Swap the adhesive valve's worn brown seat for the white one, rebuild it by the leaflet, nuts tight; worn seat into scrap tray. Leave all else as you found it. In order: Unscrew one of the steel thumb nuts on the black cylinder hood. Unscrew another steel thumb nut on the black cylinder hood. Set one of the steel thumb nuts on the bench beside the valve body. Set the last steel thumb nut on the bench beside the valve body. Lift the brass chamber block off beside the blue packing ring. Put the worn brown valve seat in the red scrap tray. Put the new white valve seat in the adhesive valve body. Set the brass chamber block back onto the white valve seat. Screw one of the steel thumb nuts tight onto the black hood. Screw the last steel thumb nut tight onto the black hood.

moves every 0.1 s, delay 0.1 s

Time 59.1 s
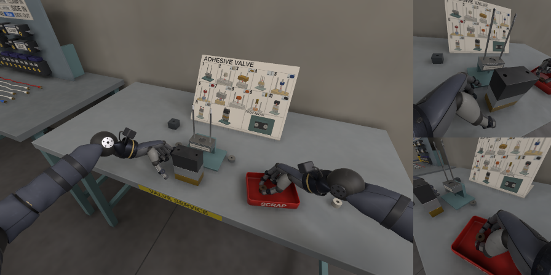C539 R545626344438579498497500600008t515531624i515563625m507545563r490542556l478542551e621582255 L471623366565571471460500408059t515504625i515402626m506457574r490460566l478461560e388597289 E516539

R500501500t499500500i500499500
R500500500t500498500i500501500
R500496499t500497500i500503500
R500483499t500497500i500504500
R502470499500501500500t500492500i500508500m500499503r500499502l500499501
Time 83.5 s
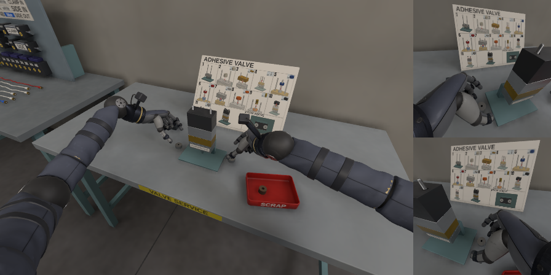C539 R525615375445580524541500591042t515507624i515586625m507543574r490541565l478539559e598575283 L469614398558577474459500409043t515493625i515413625m506457574r490459564l478460557e410592313 E516539

R509511500 L494511504502500504500
R504504500 L498504502r500501501
L499501500l500501501
L500500500
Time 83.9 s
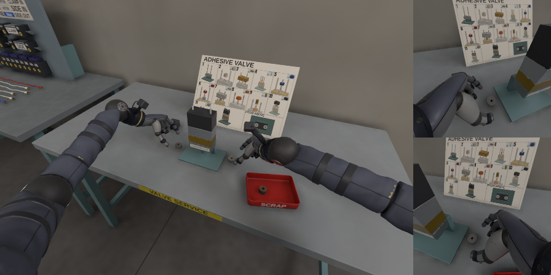C539 R530620375447582523540500592043t515507624i515586625m507544574r490541566l479539560e600576281 L466620400553582477460500409043t515493625i515413625m506457574r490459566l479460559e411592314 E516539

R500500500
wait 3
R500500501 L501500501
R500501502 L501501502
hold
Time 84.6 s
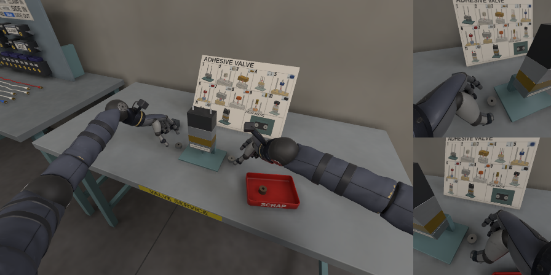C539 R530621375447582523540500592043t515507624i515586625m507544574r490541566l479539560e600576281 L466620401553582477460500409043t515493625i515413625m506457574r490460566l478461560e412592314 E516539

hold
hold
R492508503t500504500i500494500 L507509497t500496500i500506500
R486516507t500511500i500487500 L514517494t500490500i500513500e501507496
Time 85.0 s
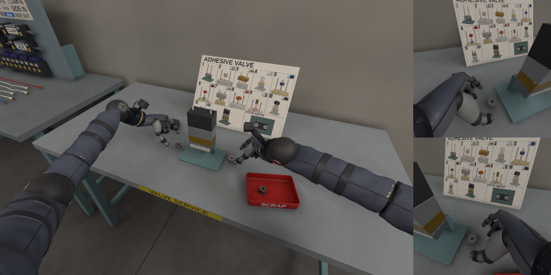C539 R530621376447582523540500592042t515507624i515586625m507544574r490541566l479539560e599576282 L466621401553582477460500408043t515493625i515413625m506457574r490460566l478461560e412592314 E516539

R486517507i500487500 L514518495t500490500i500513500
R491513505t500510500i500488500 L509512497t500490500i500512500
R496507501t500509500i500489500 L505507497t500491500i500511500
Rt499509500i500489500 Lt500491500i500511500
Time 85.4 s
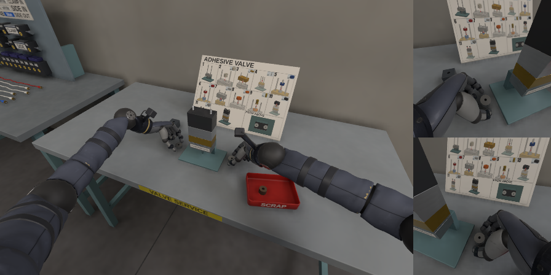C539 R525628378447582523540500592023t515519625i515571625m507544574r490541566l479539560e594580284 L472628399553582477459500409023t515481625i515429625m506457574r490460566l478461560e413595313 E516539

Rt500510500i500495500 Lt500490500i500504500
Rt500509500i500496500 Lt500490500i500505500
Rt501503499i501495499m500500499r500500499 Lt500497499i500505499r500500499
Rt501507497i502488496m500500497r500500497l500500497 Lt501494497i502512496m500500497r500500497l501499498
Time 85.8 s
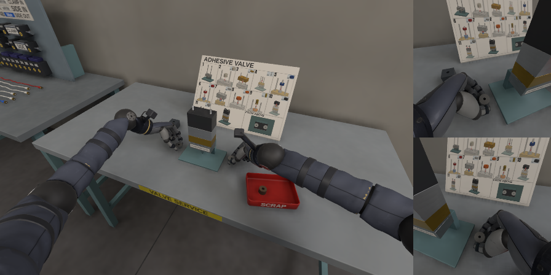C539 R525628378447582523540500592013t515527625i515565626m507544574r490541566l479539560e593580284 L471628399553582477460500409013t515473625i515434626m507457574r490460566l478461560e413595312 E516539

Rt501511496i503484495 Lt501489496i503516495
Ri502487495m500500497r500500497 Lt501487496i502513496m500500497r500500497l501499497
Rt501515496i502487496m500500497r500500497l501500498 L500499500t501485496i502513496m500500497r500500497
Rm500500497r500500497l501501498 Lm500500497r500500497l501500498
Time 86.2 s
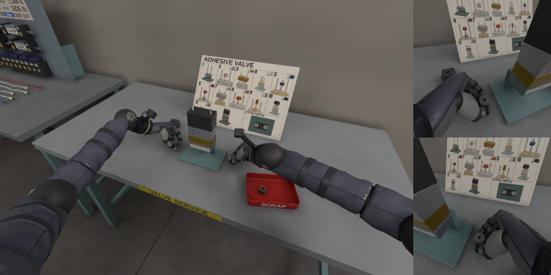C539 R525628378447582523540500592013t515525624i516562625m507544571r490541563l479539557e593580284 L471628399553582477460500409013t515474624i516437625m507457571r490460563l479460557e413595312 E516539

R499497500m500500497r500500497l501501498 L500497500m500500497r500500497l500500498
R499485500m500500497r500500497l500500498 L501485500
R499471500 L501471499m500500497r500499497l500500498
R499457499i502486496m500500497r500501497l500500498 L501457498
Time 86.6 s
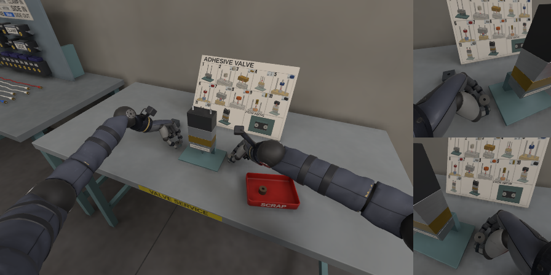C539 R524624378447582523540500592012t515526624i516563625m507544567r490540559l479540554e593579284 L472624399553582477460500409012t515474624i516437625m507456567r490460560l479460555e413594312 E516539

R497450499 L502450497m500500497r500499497l500499498
R495446499 L504446497
R493447499t502514497m500501498r499501499l500501499 L506446496
R492446499 L506447495t502486497m500499498r500499499l500499499
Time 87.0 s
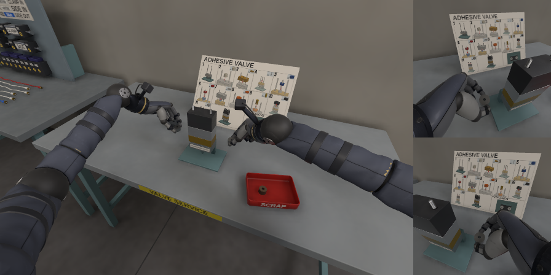C539 R523602378447582523540499592012t515526624i516563625m507544564r490541557l479540552e595569286 L473603398553582477460500408012t515474624i516437625m507456564r490459557l478459552e410588315 E516539

R492446498 L506447495
R492446498r500501499l500501499 L506446495500500500500
R490449500499500500500 L508448494m500499500r500498499l500500499e503475510
R480458504 L518458490
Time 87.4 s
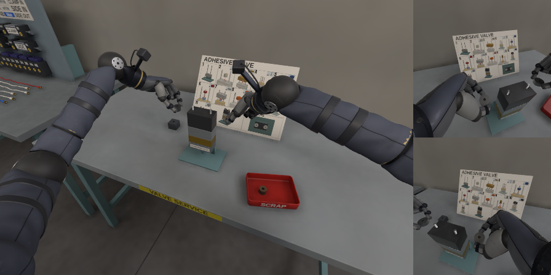C539 R519579378447582523540500592013t515526624i516563625m507545563r490542556l478542551e593556289 L476580396553582477460500408013t516474624i516437625m507455562r490458556l478458551e411579319 E516539

R470471507 L527470486
R467486509 L530487486
R472499509 L526499488
R484505505 L516505493
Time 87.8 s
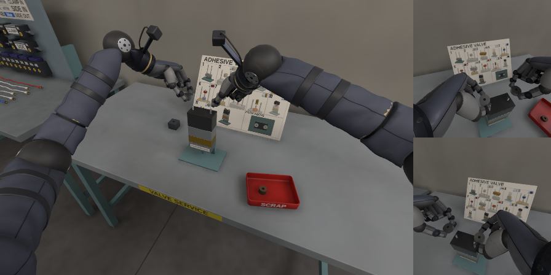C539 R507569381447582522540501592013t515526624i516563625m507545563r490543556l478542551e583548294 L486569390552582477460500408013t516474624i516437625m507455563r490457556l478458551e414573322 E516539

R495505502 L506505498
R500503500 L501503499500500500500
R501502499t503514496i501486495 L500502499
hold
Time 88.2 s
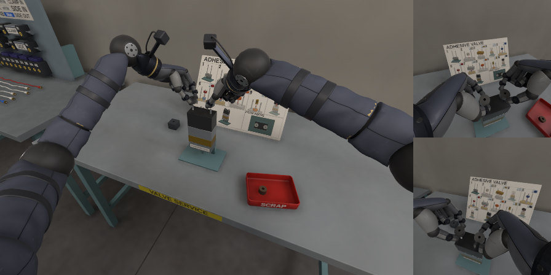C539 R504571382447582523540500592013t515526624i516563625m507545563r490543556l478542551e578549295 L489571389552582477460500408013t516474624i516437625m507455563r490457556l478458551e415575322 E516539

R500500500 L500500500
hold
hold
hold
R501502499 L499502499
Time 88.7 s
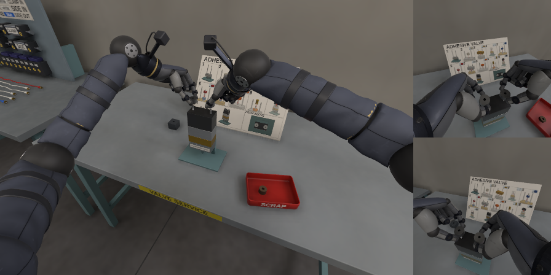C539 R504571382447582523540500592013t517526624i515563625m507545563r490543556l478542551e579549295 L489571389552582477460500408013t516474624i516437625m507455563r490457556l478458551e415575322 E516539

R501504498 L499504498
R501505499 L499504499
R501504500 L499504500
R500503500t500514497 L499503500
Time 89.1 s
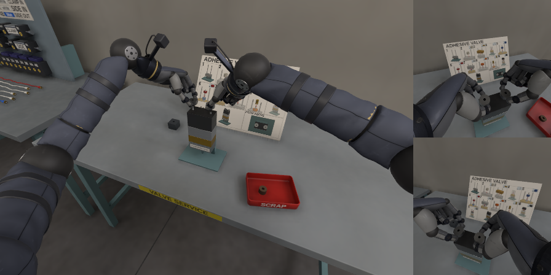C539 R504573382447582523540500592013t517526624i515563625m507545563r490543556l478542551e579550295 L489573389552582477460500408013t516474624i516437625m507455563r490457556l478458551e414576322 E516539

R499502499 L499502499
R500502498 L500502499
R501502498 L501502499
R501503499 L501503499
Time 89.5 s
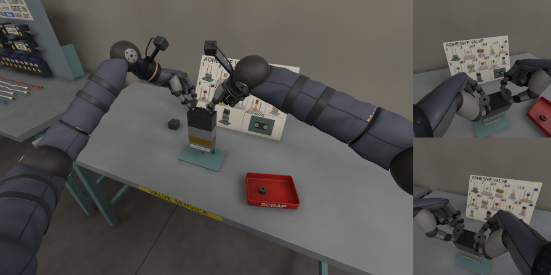C539 R505574382447582523540500592013t516526624i515563625m507545563r490543556l478542551e580550295 L488574389552582477460500408013t516474624i516437625m507455563r490457556l478458551e414577321 E516539

R500504500 L500503500
R500504500 L500504500
R500503500 L500504500
R500502500
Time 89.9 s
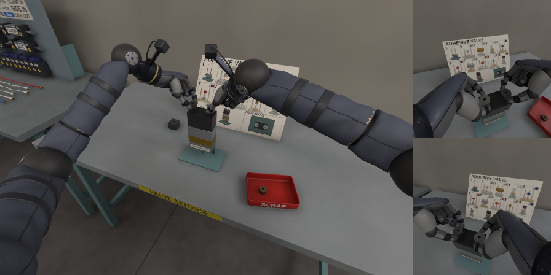C539 R505576382447582523540500592013t516526624i515562625m507545563r490543556l478542551e580551295 L489576389552582477460500408013t516474624i516437625m507455563r490457556l478458551e414578321 E516539

hold
hold
R499500488t500509498i501492498 L500499488t501491498i501508498
R499500476t500502500i500499500 L500499477t500499500i500501500
R500500473t499496500i500498499 L502499473t500504500i500502499
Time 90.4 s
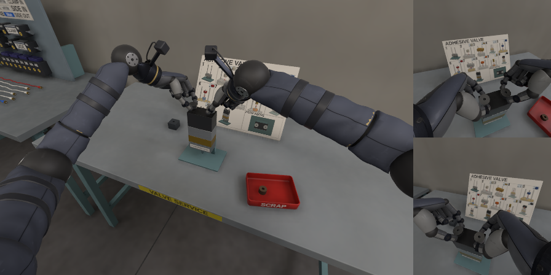C539 R505576380447582523540500592012t516528624i515566626m507545563r490543556l478542551e581551294 L488576387553582477460500408012t515471624i516434626m507455563r490457556l478458551e413578320 E516539

R501499478500499500500t500492501i501495499 L505499478t500508501i501506499
R507499505t500492500i501494498 L510499506t500507500i501507498
R512499533t500493500i501502499m500500502r500499501l500499501 L513500533500499500500t500506500i500501499m500501502r500501501l500501501
R505500534t499497500i500507500r500497503 L506502533t500503500m500501505r500501502
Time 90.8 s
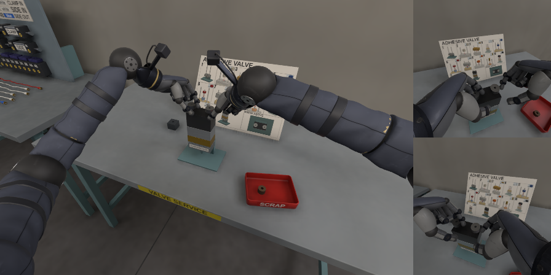C538 R507576376448582523540500592016t516524624i515565625m507545563r490543556l478542551e585552294 L491576384552582477460500408018t516476624i516433626m507455563r490457556l478458551e412580321 E516539

R496502518m500498507r500498506l501498505 L495502517i499496500m500500506r500502506l500501504
R488498508t501504500m499498508l501499503 L487499508t498497500m500500506r500501504l501501503
R484500511t504507500m499499507r500500503l501499506 L483499512t496494500m499500506r500502506l501501506
R486502517t506508500m500501504r500500502 L486501519t495492499m499501505r500501505
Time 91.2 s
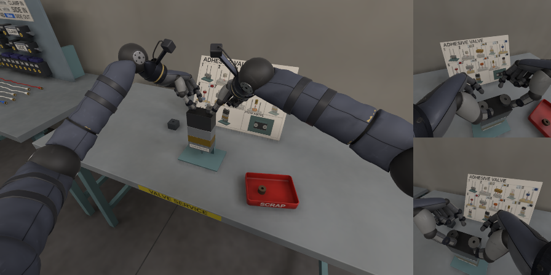C538 R507576385447582522540500592027t510515624i515572625m507543570r490540561l479540555e578551296 L491576392552582477460500408028t519484625i515428625m507455569r490459560l478460554e417577324 E516539

R491503516t508512500m500500502r500500502l500499504 L489502517500500500500t495487499m500500502l501500504
R489502493t505515499m500500502r500500502 L487502492t496481498m500500502
R486501468t502512499m500500501r500500502e511503497 L485500467t500486498m500500501r500500501l500500501e466510481
R495498467t500504499r500500502 L494498467t501499500e474507485
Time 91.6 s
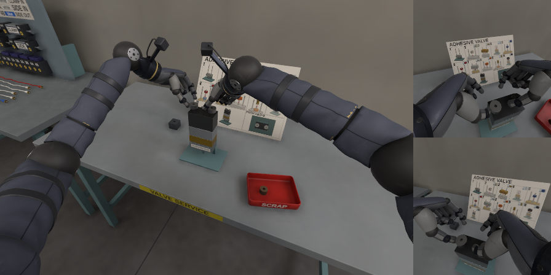C539 R502576386448582522540501592020t517522624i515572625m506543574r490540564l478539559e574550295 L486576393552582477460500408020t513477624i515428625m506456573r490460565l479461559e416576321 E516539

R507497482t498497500 L506497482t502504501
R514501492t497495500i500499500 L514501491t502506501
R518501490i499494500 L518501488
R516499483i499493499 L516499481i501505500
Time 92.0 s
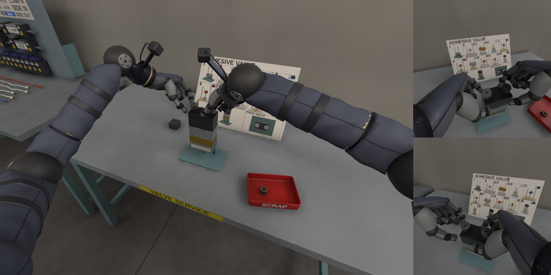C539 R502576378448582523540500592022t516524624i516578626m506543574r490540566l478539560e581552294 L486576385553582478461500408022t515477624i514424625m506456574r490460566l478461559e410578318 E516539

R511498483i499489499 L513498482i502509500
R512498507i500487499 L514499507i502513499
R514499533i501491499 L514500533i502511499
R506502533i500499500 L506502533i500501500
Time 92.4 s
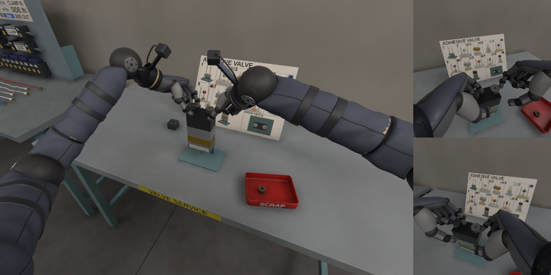C538 R507576377447582523540499592020t515522624i515571625m506543574r490540566l478539560e585552294 L491576384552582478461500408022t515479624i515428625m506456574r490460566l478461559e411579321 E516539

R494502517i500503500 L493502517i499497500
R486499508 L486499508
R483500511i500503500 L483500512t495495499i499498500
R485502517t508505501 L485501518t495493499
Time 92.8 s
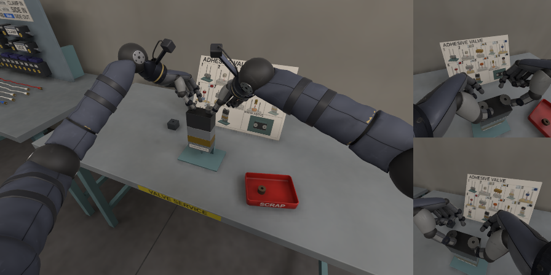C538 R507576385447582523540500592024t509518624i515571625m506543574r490540566l478539560e578552296 L491576392552582477460500408027t519484625i515429625m506456574r490460566l478461559e416577324 E516539

R488503516t511510501 L487502517t494489499
R486503494t510516500 L484502494t494482498
R486502469t505514499 L484501468t498484498
R495498467t500503499 L494498467t501498500
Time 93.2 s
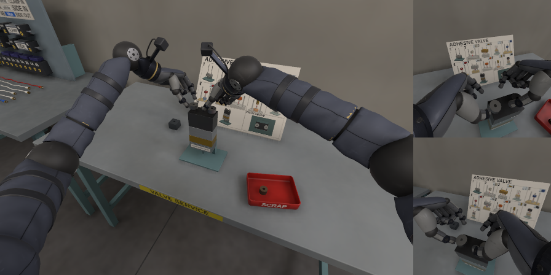C539 R502577386448582522540500592022t517521625i515572625m506543574r490540566l478539560e574551296 L486576393552582477460500408022t513479624i515428625m506456574r490460566l478461559e416576321 E516539

R508496481t497497500 L508496481t502503501
R515500491t496496500 L515500491t503505501
R518502490t497497500i499494499 L518501489
R515500483i499492499 L516500482i502506500
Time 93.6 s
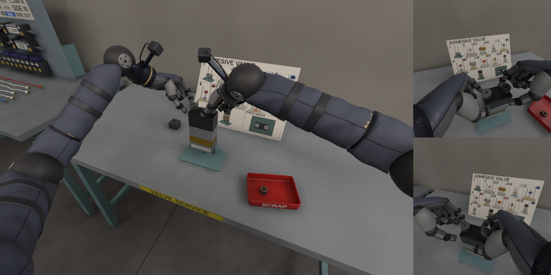C539 R502576377448582523540499592023t516523624i516579626m506543574r490540566l478539560e582551294 L486576385553582478461500408022t514477624i513423625m506456574r490460566l478461559e411579318 E516539

R510498483i499488499 L513499482t500501500i502509500
R511498508i500487499 L514499506i502513499
R514499534i500492499 L514499533i501511499
R506502534i500501500 L506502533i500501500
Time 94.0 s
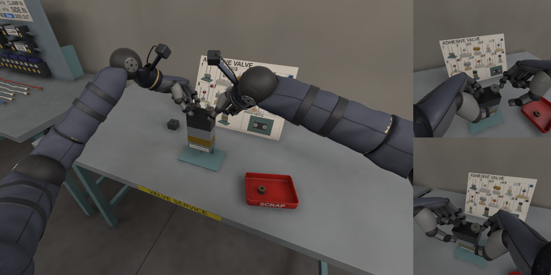C538 R507576376447582523540499592020t515522624i515570625m506543574r490540566l478539560e585552294 L491576383552582478461500408021t515479624i515428625m506456574r490460566l478461559e412580321 E516539

R494502517 L494502517i499497500
R486498507i500504501 L486499508
R483500510t504505500 L483500511t496495499
R486502511t508505501 L486501512t495493499
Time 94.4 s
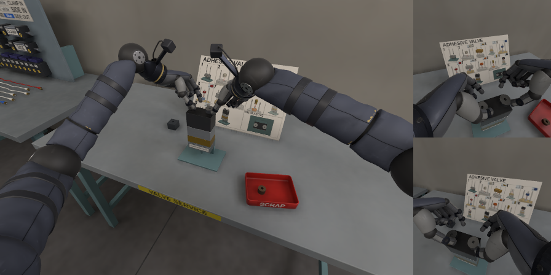C538 R507576385447582523540500592024t509518624i515571625m506543574r490540566l478539560e578551296 L491576392552582477460500408027t519484625i515429625m506456574r490460566l478461559e417577324 E516539

R492503508t511510501 L491501509t494489499
Rt510514500 L496501506t494484498
R504501503t506514499 L502501503t497484498
Rt502512498 Lt500485498
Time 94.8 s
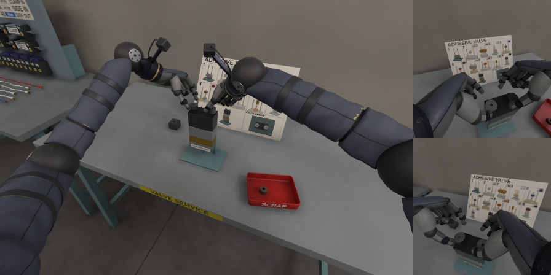C539 R504576387448582522539500592026t517517625i515572626m506543574r490540566l478539560e576551296 L488576394552582477460500408028t512485625i515428625m506456574r490460566l478461559e418576323 E516539

R504500503 L504501503t503487499
R503500509t497510498 L502501509t505489499
R500500507t496509498 L499501505t507491499
R490501484t494507499 L490501482t507493499e477505489
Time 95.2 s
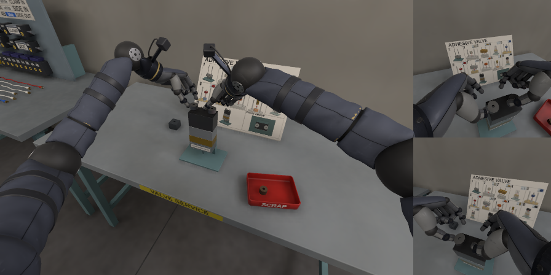C539 R504576388447582523540500592020t521523624i515572626m506543574r490540566l478539560e575551297 L488576396552582477460500408019t509476624i515428625m506456574r490460566l478461559e419576324 E516539

R485501465t494502500 L484500464t506499500
R493500468t493495501 L493499469t506505502
R507498483t497493501 L507498484t501508502
R516501491t499493501 L516500491t498508501
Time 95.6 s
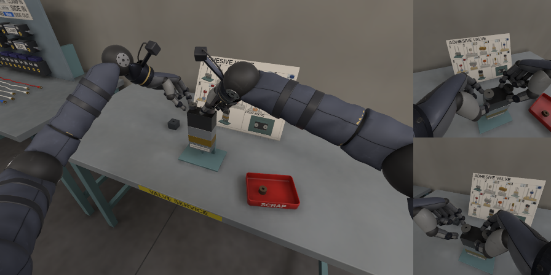C539 R500576379448582523540499592015t515529623i515574626m506543574r490540566l478539560e578550296 L484576386552582478461501408014t517470623i515427625m506456574r490460566l478461559e410578319 E516539

R518501489t500494501i499494499 L518501487
R513500482i499491498 L514500480t498504500i502506500
R508498486t501498500i500489498 L511498486i502510500
R512498513i501489499 L513499514i502513499
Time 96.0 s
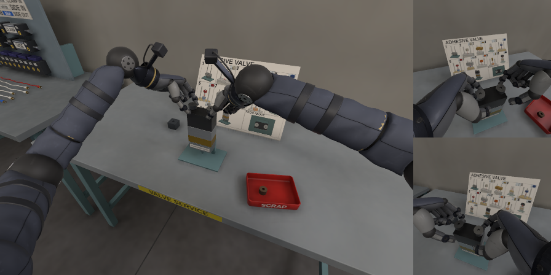C539 R505576375448582523540500592024t514522625i514579626m506543574r490540566l478539560e584551292 L489576381552582478461500408025t515478624i514419626m506456574r490460566l478461559e408579317 E516539

R514500535 L514500535i501511499
R504503530i500500501 L504502530i500501500
R492502514i500503501 L492501515i499497500
R485498508 L485499509
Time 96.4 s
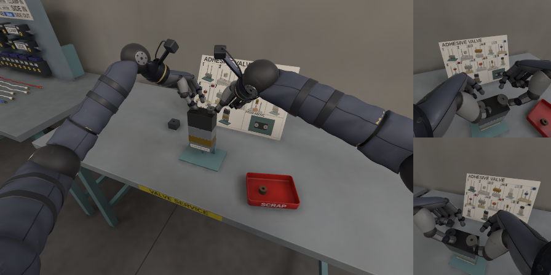C539 R509577383447582522540501592023t514518624i515569625m506543574r490540566l478539560e582551293 L493576390552582476460499408023t517482625i516432625m506456574r490460566l478461559e417577322 E516539

R483500512t504505500i500502500 L483500513t496494499
R486502518t508507500 L486502519t495492499
R487503513t511513500 L486502514t494486499
R485502488t509517499e500503500 L483502489t495481498
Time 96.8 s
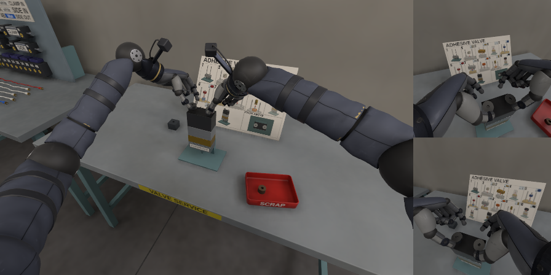C538 R504576388447582522539500592033t510509625i515572626m506543574r490540566l478539560e575551297 L489576395552582477460500408035t518492625i515428625m506456574r490460566l478461559e418576325 E516539

R487501467t504514499 L486501467t499487499
R498498470t499502500 L497498469t501500500
R510497483t497497501 L510497483t502504501
R516501491t497495501 L516500491t502505501
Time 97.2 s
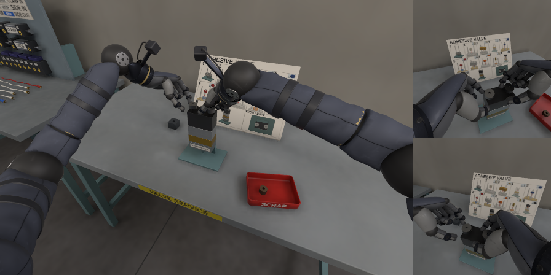C539 R500576379448582523540500592016t519527624i515573626m506543574r490540566l478539560e578551296 L484576386552582478461500408017t513474624i515427625m506456574r490460566l478461559e409578319 E516539

R517501489t498496500i499494499 L518501488
R513499482i499491499 L515500481i502506500
R510498487i499488499 L512498486i502510500
R512498513i500488499 L513498513i502513500
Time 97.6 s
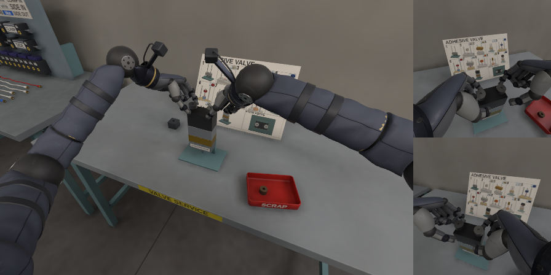C539 R505576374448582523540500592025t516522624i515580626m506543574r490540566l478539560e584551292 L489576381552582478461500408026t515478625i514419625m506456574r490460566l478461559e409580317 E516539

R513500535i500496499 L513500535i501510500
R504502531i500502500 L504503530i500501500
R492501515 L493502515i499497500
R485498507t501503500 L485499509
